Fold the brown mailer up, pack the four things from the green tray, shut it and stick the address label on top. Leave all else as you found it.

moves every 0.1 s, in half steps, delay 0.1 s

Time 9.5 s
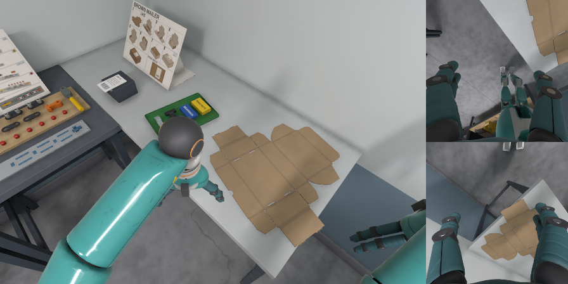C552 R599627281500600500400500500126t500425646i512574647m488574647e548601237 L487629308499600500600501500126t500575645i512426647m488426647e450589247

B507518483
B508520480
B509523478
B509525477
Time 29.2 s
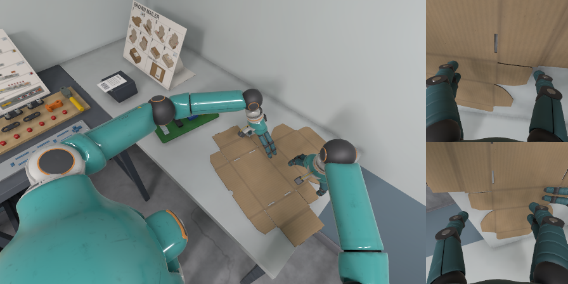C552 R581663340511596527445483582109t500438648i512563649m488563649e565620250 L551682391529596498452516586126t500576645i512426647m488426647e460627380

R511552491t500499498i500500498 L500512502
R511550493t500503499i500497499m500497499
R509546493500502500500t500505500i500496500m500496500
R509542495t500505500i500495500m500496500 Lt500498501
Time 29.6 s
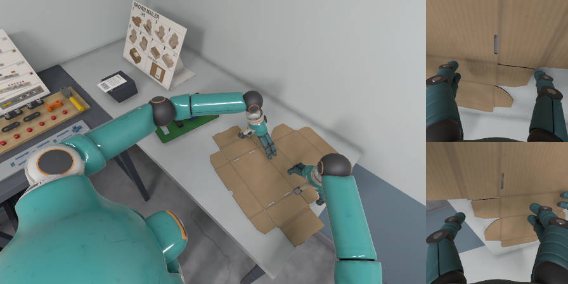C552 R583674337511596527445483582110t500436646i512563647m488563647e565626248 L551682390529596500452515586126t500576645i512426647m488426647e461627380

R506536499
R502528500t500505501i500495501m500495501
R500520500t500515501i500487501m500487501
R502516502t500501500i500498500m500499500
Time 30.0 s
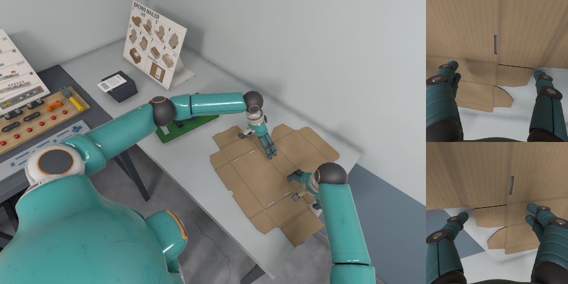C552 R584680337512595527445484582100t500440646i512557647m488558647e564628247 L551682390529596500452514587126t500576645i512426647m488426647e461627380

R500516504t500510501i500494500m500494500
Rt500497500i500507499m500507499 Lt500498501
Rm500505499
R500514502t500497500
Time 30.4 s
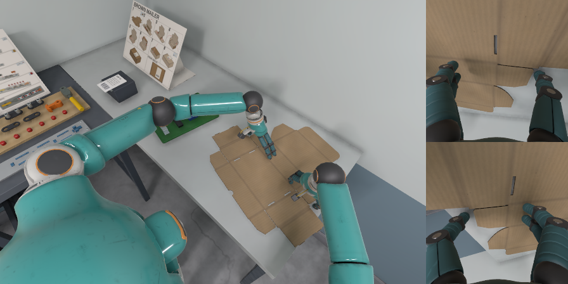C552 R584681337513596526445485582096t500441646i512554647m488555647e564628248 L551682390529596500452514587126t500576645i512426647m488426647e461627379

R500514500 L498508502
R493508495 L493506493
R483502488t500501500i500499500m500499500 L484502482
R476502483503498504500i500499500 L475500477494496499500t500497501
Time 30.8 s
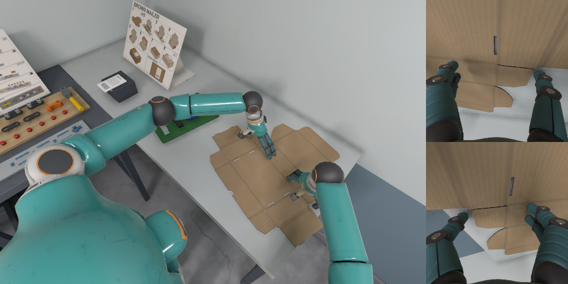C552 R583681337513596526445485582102t500439645i512558647m488558647e565629247 L550683389529596500453514587126t500577645i512426647m488426647e459628381

R474502481502496502500t500504500i500497500m500497500 L467500476t500496501
R467502476502496502500t500507501i500496501m500496501e506498468 L455500472496494500500
R459502471502494502500t500515501i500490501m500490501 L448502467496492500500t500497501
R456502466502494502500t500526500i500481501m500482501 L440502462496492500500e444504527
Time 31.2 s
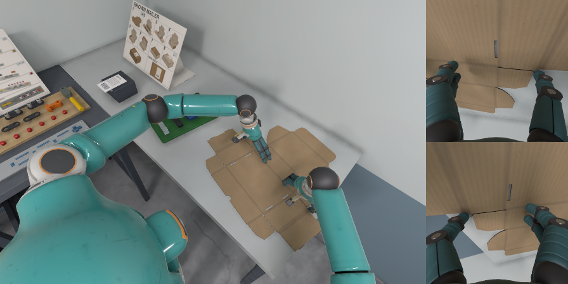C552 R577681332512596527442485580094t500444646i512555647m488555647e566628240 L542682384529596500450515585126t500574646i512426647m488426647e449629386

R454504466502494502500t500528498i500479500m500479500 L437504460498492500500e444502525
R454504466500492502500t500526496i500480498m500480498 L437504458498492500500e447504522
R452502468500492502500t500485500i500502499m500502499 L437504456496492500500
R452500468500492502500t500480500i500514500m500514500 L435506456496492501500
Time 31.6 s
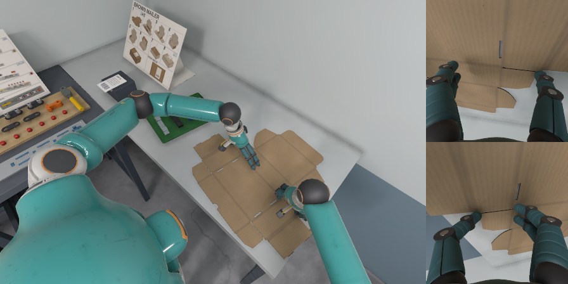C552 R567681324510596528438484577046t500469645i512533647m488533647e567630232 L529682375530595502445515582126t500577645i512426647m488426647e438630391

R452500468500492502500t500491500i500503500m500503500 L435506458496492501500
R454504466500492502500t500494499i500505500m500505500 L435506460496492501500
R454504466500494502500t500500499 L433506457496492501500
R456502466500494500500t500499500 L435508460498492502500
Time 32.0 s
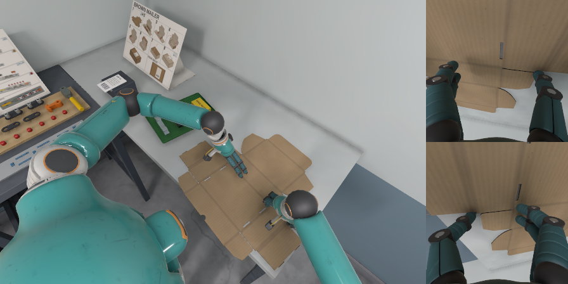C552 R556681317508595529434484573071t500453645i512541647m488542647e568630226 L515682366529596503441516579126t500574646i512426647m488426647e429630393

R458504466500492500500t500502500i500501499m500501499 L440508462498492500500
R465502473 L450506467496494500500
R472502480498496502500 L459506475496494501500t500500501
R481502488t500505500i500497500m500497500 L470508482
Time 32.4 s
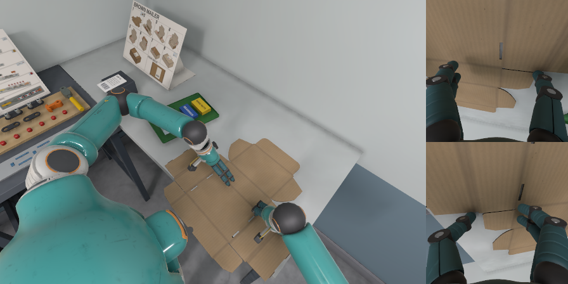C552 R547681310507595529430484570072t500454645i512543646m488544646e568630222 L504681358529595505437516576126t500573646i512426647m488426647e423631394

R489502493500498502500t500502500i500499500m500499500 L479508487
R495502495 Lt500500499
L494508497
hold
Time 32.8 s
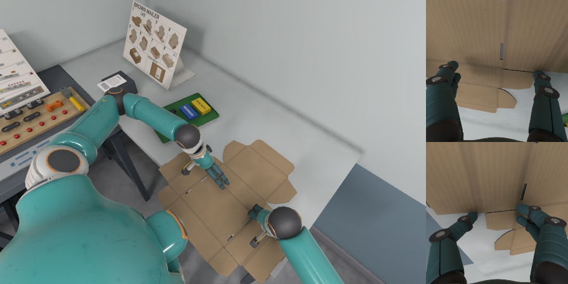C552 R545682308506596529430484569068t500457645i512542646m488542646e568630221 L500682356529596505436515576126t500575646i512426647m488426647e422631394

R500502502t500500501 L496506500496498500500
L498506500
R502502502t500499501 L500506500 B499500501
R505502505 L504506502 B497500501
R507502505 L507506505t500499501 B496499502
